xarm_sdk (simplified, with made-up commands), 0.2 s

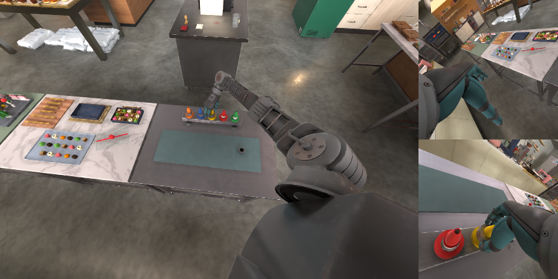R 475 -575 88, -1 0 -100, 24 97 0, 48, tips 15 15 124, 24 78 126, 6 78 126, -10 40 66. L 553 292 437, 0 0 -100, -100 0 0, 96, tips 15 12 123, 21 -106 124, 4 -106 125, -13 -107 122. Base. Head -60 62. Camera 192 -56 819, 24 -41 -88, -86 -50 0
right.set_servo_cartesian([474.6, -574.9, 87.8, -179.9, -0.4, 165.8])
right.set_gripper_position(428)
right.move_thumb(15.2, 15.0, 124.1)
right.move_index(23.6, 78.3, 125.6)
right.move_middle(5.9, 78.4, 125.5)
right.move_ring(-9.8, 40.4, 66.0)
left.set_servo_cartesian([552.8, 292.3, 437.3, -180.0, 0.0, -90.0])
left.set_gripper_position(850)
left.move_thumb(15.1, 12.0, 123.1)
left.move_index(21.1, -105.7, 124.2)
left.move_middle(4.0, -106.2, 125.3)
left.move_ring(-12.5, -106.9, 121.5)
base.move(0.0, 0.0, 0.0)
head.move(-59.7, 61.9)

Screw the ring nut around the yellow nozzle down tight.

right.set_servo_cartesian([474.5, -574.8, 87.0, -179.5, -0.3, 165.8])
right.set_gripper_position(429)
right.move_thumb(15.1, 15.2, 124.2)
right.move_index(23.6, 78.4, 125.6)
right.move_middle(5.9, 78.3, 125.5)
right.move_ring(-9.8, 40.0, 65.5)
left.set_servo_cartesian([552.8, 292.4, 437.3, -180.0, 0.0, -90.0])
base.move(0.0, -0.1, 0.0)
